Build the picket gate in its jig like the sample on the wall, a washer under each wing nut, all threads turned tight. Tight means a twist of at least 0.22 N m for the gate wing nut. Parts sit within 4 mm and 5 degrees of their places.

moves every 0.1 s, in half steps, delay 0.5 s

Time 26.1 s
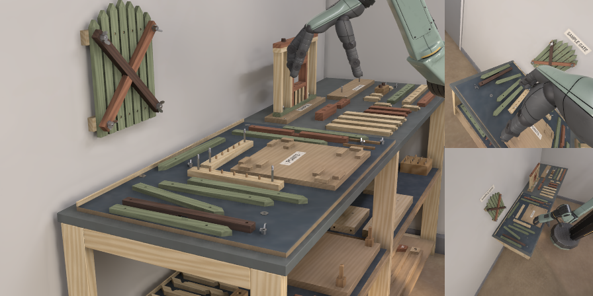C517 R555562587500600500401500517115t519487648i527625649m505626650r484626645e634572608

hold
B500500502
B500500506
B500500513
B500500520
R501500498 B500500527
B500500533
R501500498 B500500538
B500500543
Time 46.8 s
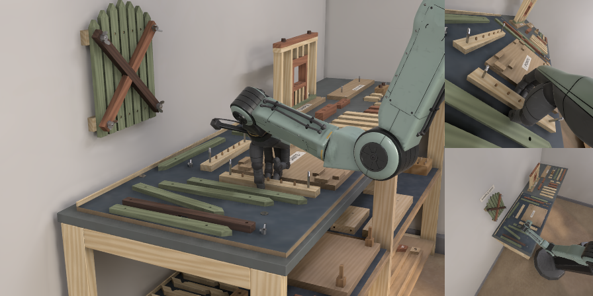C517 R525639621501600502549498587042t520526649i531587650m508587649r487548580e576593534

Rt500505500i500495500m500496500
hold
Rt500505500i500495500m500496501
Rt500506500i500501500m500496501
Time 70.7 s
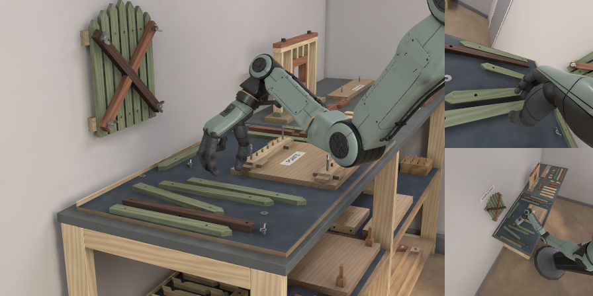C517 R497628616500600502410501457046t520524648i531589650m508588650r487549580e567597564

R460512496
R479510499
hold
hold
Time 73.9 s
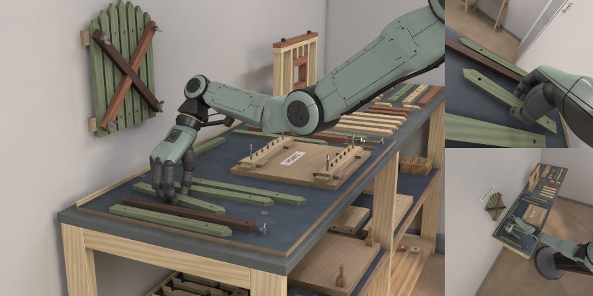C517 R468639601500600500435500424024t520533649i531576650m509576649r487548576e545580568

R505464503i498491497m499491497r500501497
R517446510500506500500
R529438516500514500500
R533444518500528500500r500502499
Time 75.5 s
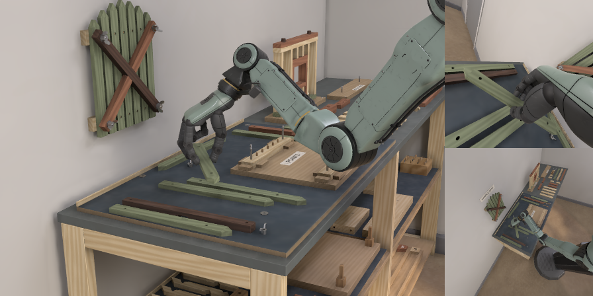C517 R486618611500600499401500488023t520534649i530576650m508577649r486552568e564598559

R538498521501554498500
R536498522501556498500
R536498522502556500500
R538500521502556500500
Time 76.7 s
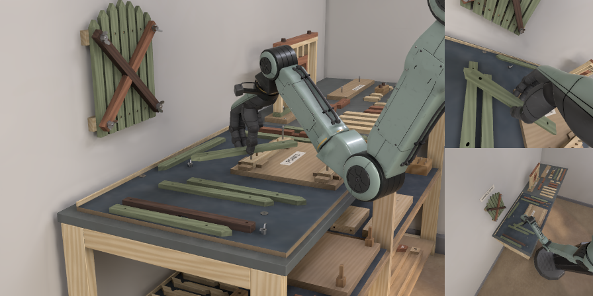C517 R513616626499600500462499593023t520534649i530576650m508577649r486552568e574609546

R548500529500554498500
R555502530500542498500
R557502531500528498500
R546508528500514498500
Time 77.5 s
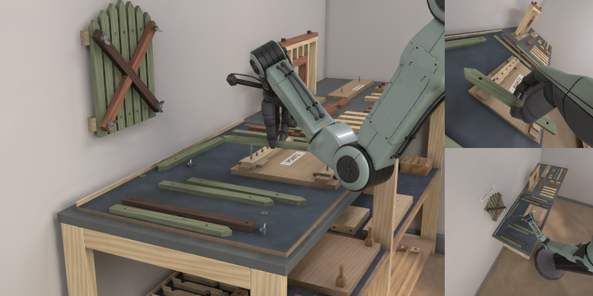C517 R533616638499600500542500591023t520534649i530576650m508577649r486552568e570605551

R500498500
hold
R500500500
R498504499
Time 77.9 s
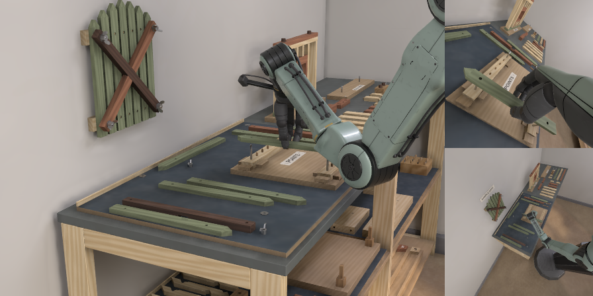C517 R541618642500600500548500588023t520534649i530576650m508577649r486552568e573605553

R496506499
R498506500
R500506500
R500506500
R500506500
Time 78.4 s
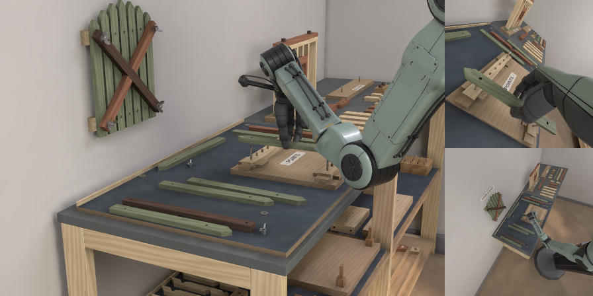C517 R541618642500600500547500588023t520534649i530576650m508577649r486552568e573605553

R500508500
R500508500
hold
hold
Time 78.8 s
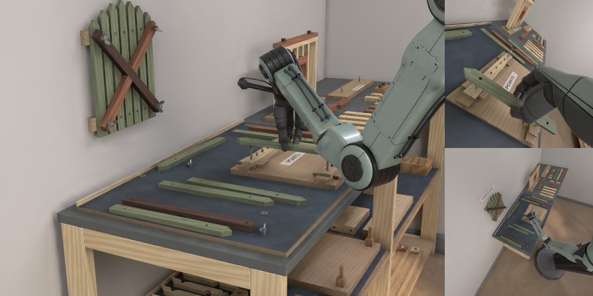C517 R541620642500600500547500588023t520534649i530576650m508577649r486552568e573605553

hold
R500506500
R500510500
R500510498
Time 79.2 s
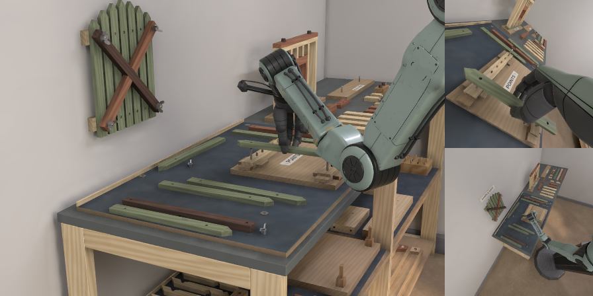C517 R541622642500600500547500588023t520534649i530576650m508577649r486552568e573606552

R500508498
hold
R502504501
R503506503
hold
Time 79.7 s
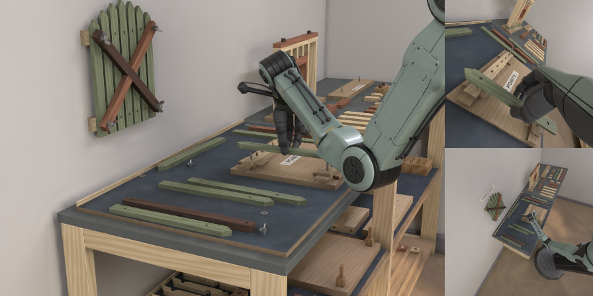C517 R540623643500600500547500588023t520534649i530576650m508577649r486552568e574606552

hold
R500502500
hold
R500504498
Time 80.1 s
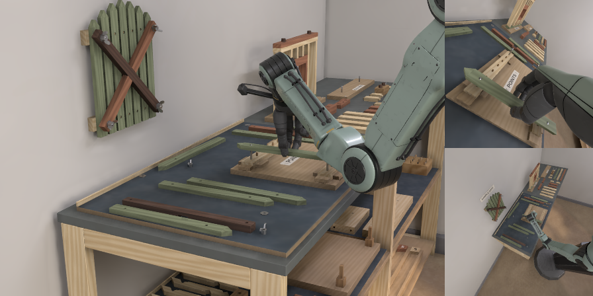C517 R541624642500600500547500588023t520534649i530576650m508577649r486552568e574606551

hold
hold
R500500500
hold
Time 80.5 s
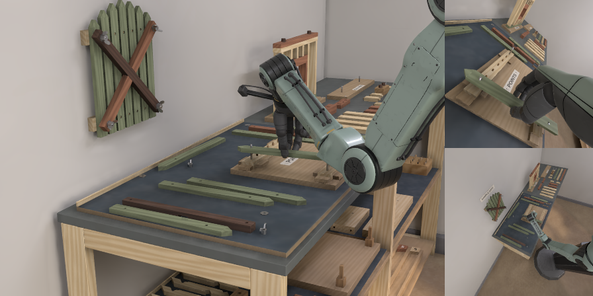C517 R541625643500600500547500588023t520534649i530576650m508576649r486552568e574606551

R500498500500500502500
R502496500503500503500
R502492500505500505500
R501490498506500507500
R501490498503500505500
R501498498
R500504498500500502500
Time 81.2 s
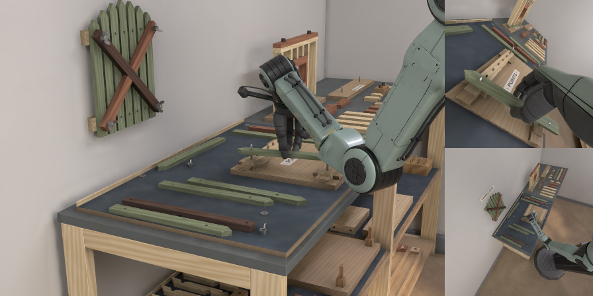C517 R541625643500600500547500588023t520534649i530576650m508576649r486552568e574606551

hold
R502502501
R503500503
R503500503
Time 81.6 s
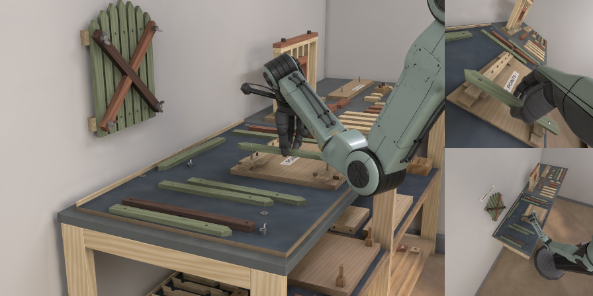C517 R541623642496600503547499588023t520534649i530576650m508576650r486552568e576607549

R502500500
R500500498
R497500497
R497500497
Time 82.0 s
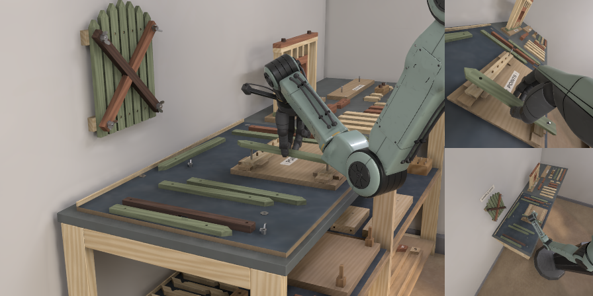C517 R541624642495600504547499588023t520534649i530576650m508577650r486552568e576608549

R498500500
R500500502
R503500503
R504500501
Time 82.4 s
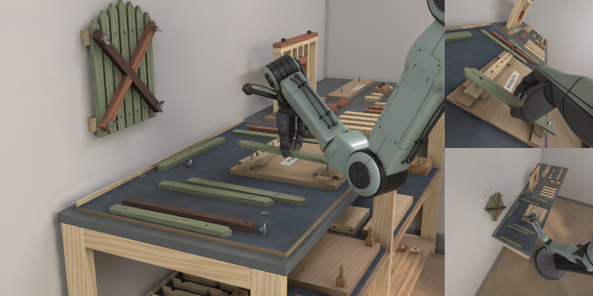C517 R541624642495600504547499588023t520534649i530576650m508576650r486552568e576608549

R504500499
R501500498
R497502497
R493502498
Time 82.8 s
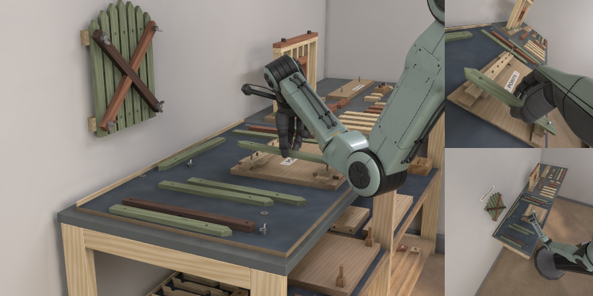C517 R541624642495600504547499588023t520534649i530576650m508576650r486552568e576608549

R496500501
Rt501520495i500490498
R502502501
hold
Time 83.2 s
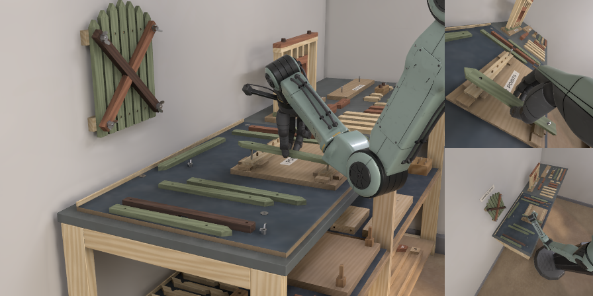C517 R541624642495600504547499588023t520534649i530576650m508576650r486552568e576608549

R502502500
hold
hold
hold
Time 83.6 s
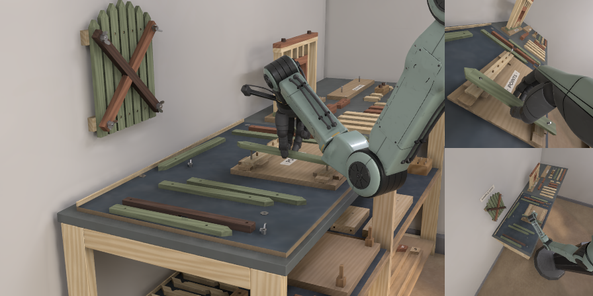C517 R541624642495600504547499588023t520534649i530576650m508577650r486552568e576608549

R500506500500500498500
R500514500
R500520500500500498500
R498520500499500496500
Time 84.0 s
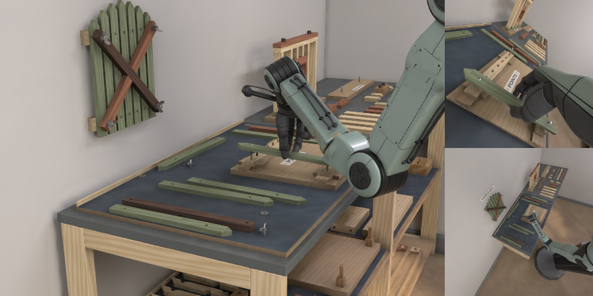C517 R541625642495600504547499588023t520534649i532576650m508577650r486552568e576608549

R498518500
R498514500
R500510500
hold
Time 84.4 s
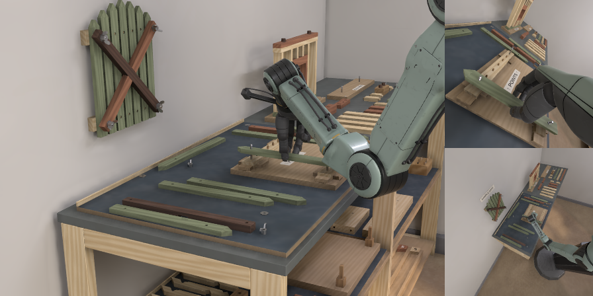C517 R541627642496600503548499588023t520534649i532576650m508577650r486552568e576608548

hold
Rt500510498i499495499m500495499
Rt499500500i500499500m500499500
Rt500499500i500501500m500501500
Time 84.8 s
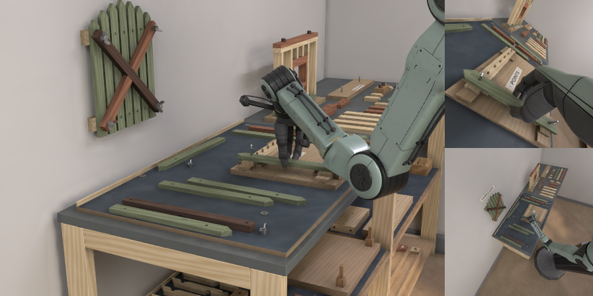C517 R541631643498600503548498588023t520534649i532576650m508577650r486552568e577609548

hold
Rt500500499i500501500m500501500
Rt500499500i500501500m500501500
Rt500496500i500506500m500505500r500500501
Rt500494500i499508500m500508500r500498505
Rt500496500i499506500m500506500r500499506
Rt500499500r500499506
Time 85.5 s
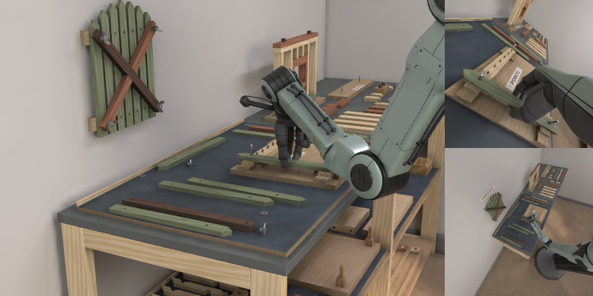C517 R541631643498600503548498588027t520531649i532578650m508578650r486552568e577609547

Rr500499506
Rr500498505
Rr500498504
hold
Rr500499502
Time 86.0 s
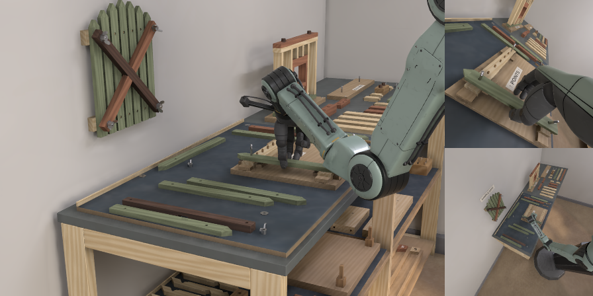C517 R541631643498600503548498588038t520527649i531584650m508584650r487551570e577609547

Rr500500501
hold
R500490500
R500470500
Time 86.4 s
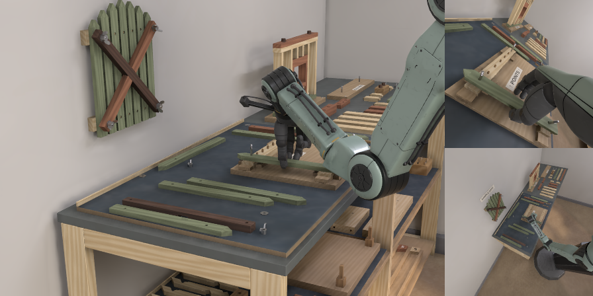C517 R541631643498600503548498588039t520527649i531585650m509585650r487549579e577609547

R487460491
R465466476
R436478458498496499500
R411490442495488495500
R399496433493484496500
R394500430491482496500
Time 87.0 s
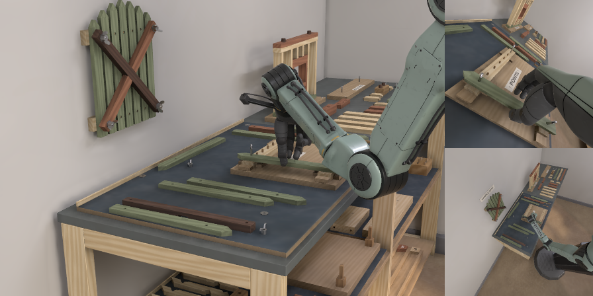C517 R541628643498600503548498588039t520527649i531585650m509585650r487548580e576608548

R394500430491480496500
R392500430491480496500
R392500430490478494500
R392500430490478494500
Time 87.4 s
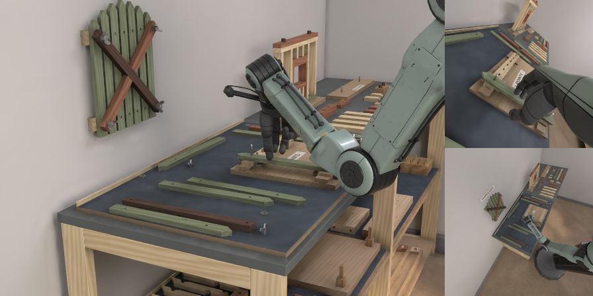C517 R528623634499600501544499590039t520527649i531585650m509585650r487548580e570606547

R392502430490478494500
R392504432493478496500
R394506432493478496500
R394508430492480494500
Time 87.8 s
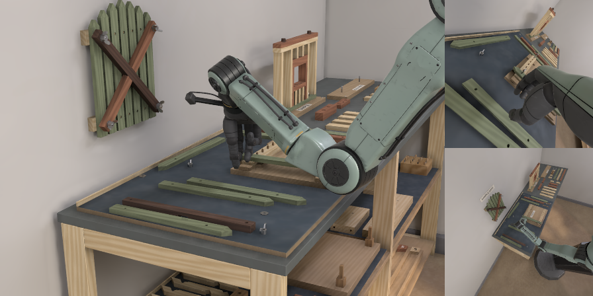C517 R505623618503600496531503595039t520527649i531585650m509585650r487548580e559603544

R394508430493482496500
R396508431495482495500
R406510439495486497500
R421512450
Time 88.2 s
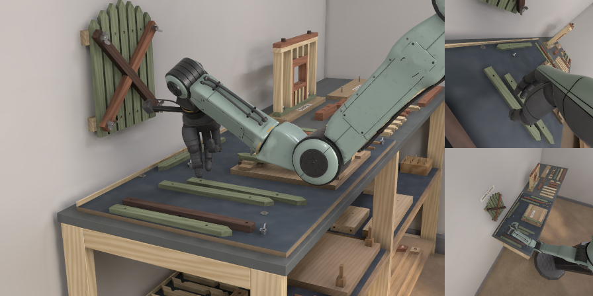C517 R481623603510599491515508599039t520527649i531585650m509585650r487548580e545596541

R441514463499498502500
R461514477
R480512486
R493506496500500502500
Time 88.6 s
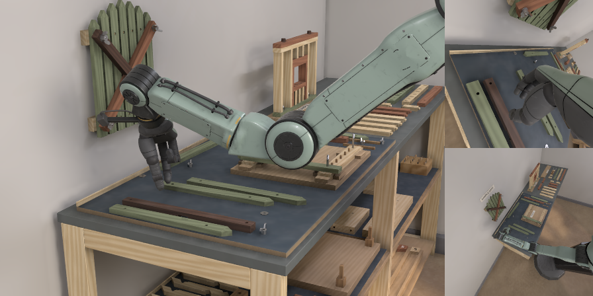C517 R458625587517598488501513599039t520527649i531585650m509585650r487548580e531585536

hold
hold
hold
R498508500t500502500i500498500m500498500
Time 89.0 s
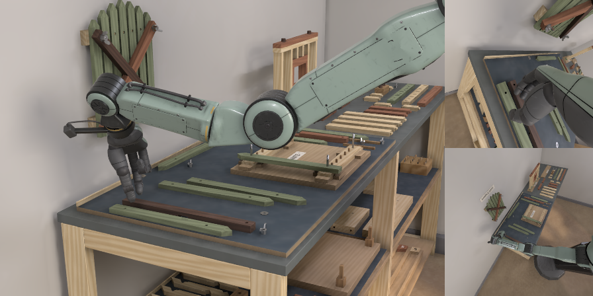C517 R444628578519597487498514599039t520527649i531585650m509585650r487548580e521575533

R494516501
R494522501500498500500
R494522501
R496520501
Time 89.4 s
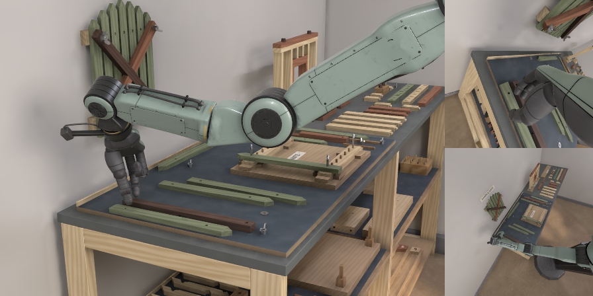C517 R443629578518598487498514599039t520527649i531585650m509585650r487548580e521574533

R498514500
hold
Ri500501500
R497504495
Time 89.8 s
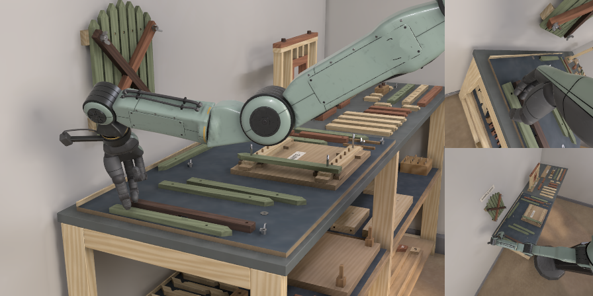C517 R442633578518597487497514599035t520529649i531583650m508583650r487548580e520574533

R496504491
R495504487i501501500
R492504485
R492504485
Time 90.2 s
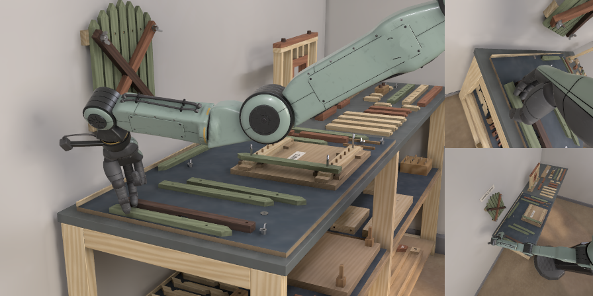C517 R442635578518598487497514599035t520529649i531582650m508583650r487548580e520573533

R493504487
R495504487
R495504487
R494504485
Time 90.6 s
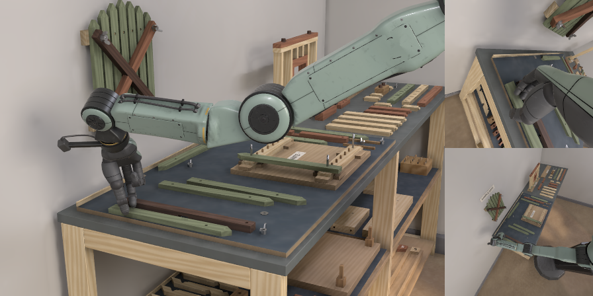C517 R441635577518598487497513599035t520529649i530584650m508583650r487548580e519572533

R492504485
R492504485
R495504487i500499500
R495502489
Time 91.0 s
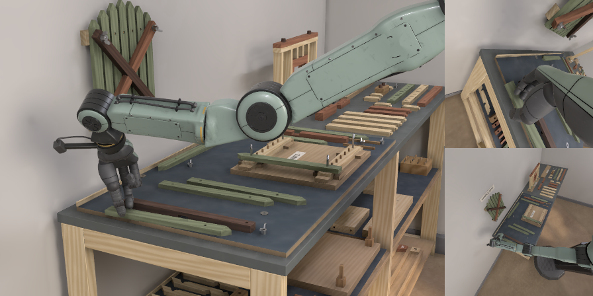C517 R439635574518598488497513599036t520529649i531584650m508583650r487548580e518571531

R495498489
R495498489
R495500489
R493500487
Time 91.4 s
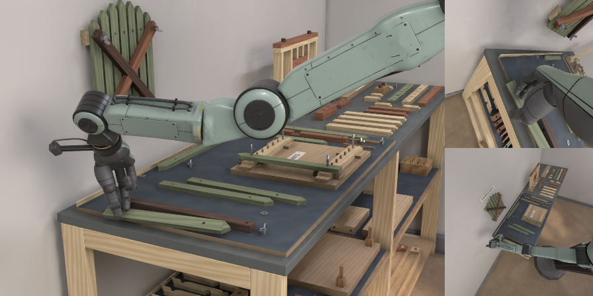C517 R438635571518598487497513599035t520529649i531583650m508583650r487548580e517570530

R493500487
R493500489
R495500489
R495498489
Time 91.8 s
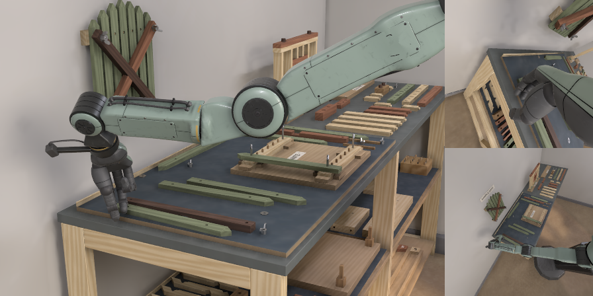C517 R437635569518598487497514599035t520529649i531583650m508583650r487548580e516569529

R495500489
R493500489
R493500489
R493500489
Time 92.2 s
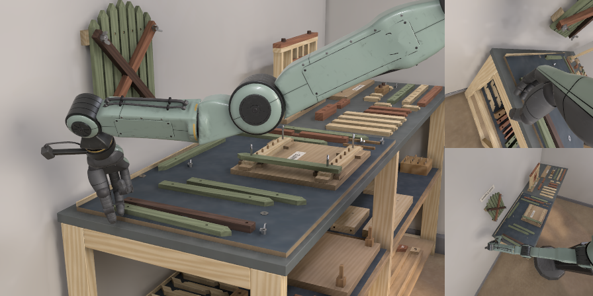C517 R435635566518598487497514599035t520529649i531583650m508583650r487548580e515567528

R495496489
R504486493
R516478498
R529482501503504503500
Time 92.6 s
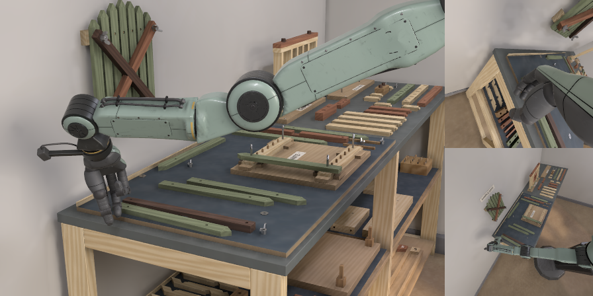C517 R434635564518598487497514599035t520529649i531583650m508583650r487548580e513565527

R539492500505508505500
R543498500506508507500
R548498501506512509500
R558498500509516510500
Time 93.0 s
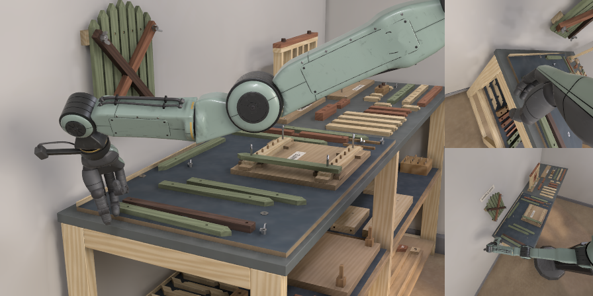C517 R434634562518598487497514599035t520529649i531583650m508583650r487548580e513565526

R564498501511516510500
R564500501511516510500
R564500501513516509500
R556500501510512506500
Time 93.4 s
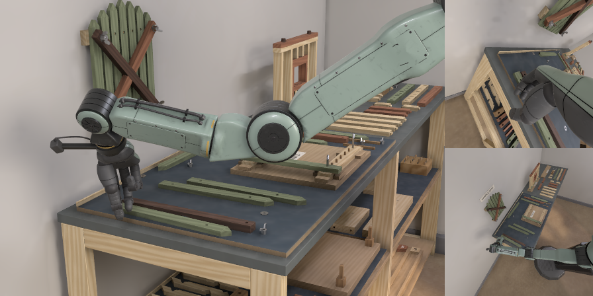C517 R442631562512599490501510600035t520529649i531583650m508583650r487548580e522579524

R541500500505506503500
R525500502
hold
hold
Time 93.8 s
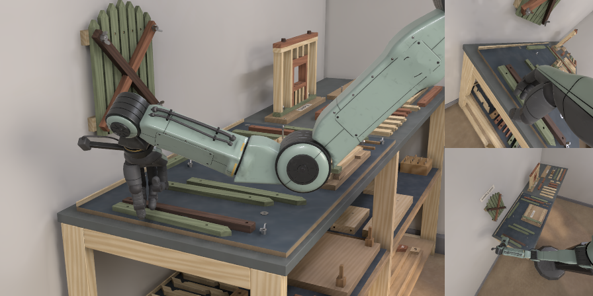C517 R455631562502600497513503599035t520529649i531583650m508583650r487548580e535593521

hold
hold
R500496500
R500486500e500486500
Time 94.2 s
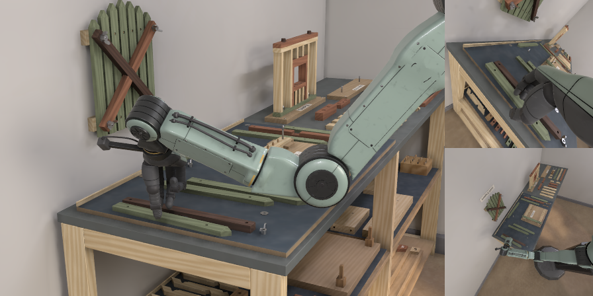C517 R463631563500600500517500599035t520529649i531583650m508583650r487548580e543600520

R500470500e500468500
R500458500e500458500
R502450500e498456500
R500450500e498456500
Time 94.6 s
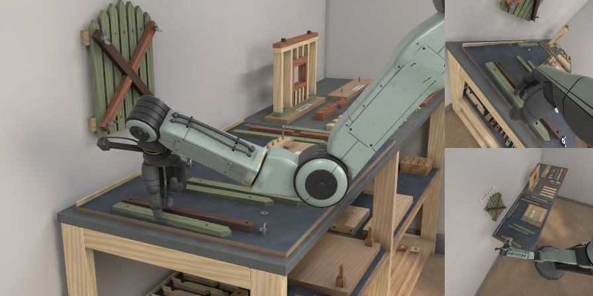C517 R463631563500600500517500599035t520529649i531583650m508583650r487548580e543600520

R500454500e498458500
R500458500e500460500
R500460500e500460500
R500462500e500460500
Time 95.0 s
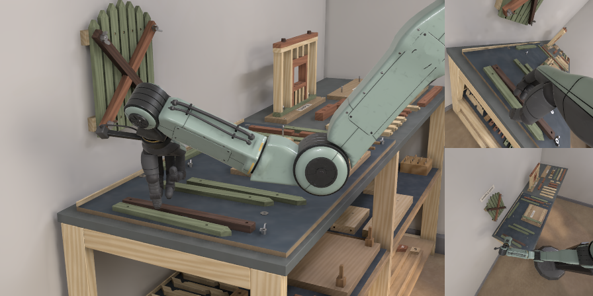C517 R463623563500600500517500599035t520529649i531583650m508583650r487548580e543594520

R500464500e502460500
R500460500e500460500
R500460500e500460500
R500466500e502462500
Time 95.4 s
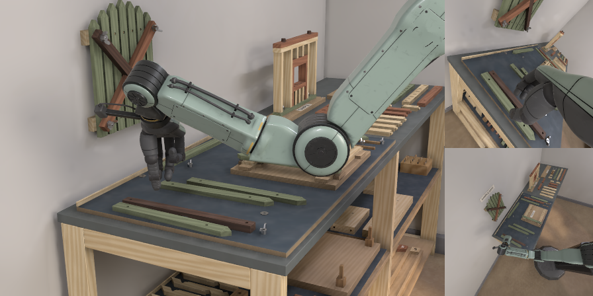C517 R463613563500600500517500599035t520529649i531583650m508583650r487548580e543584520

R500480500e504468499
R500492500
hold
hold
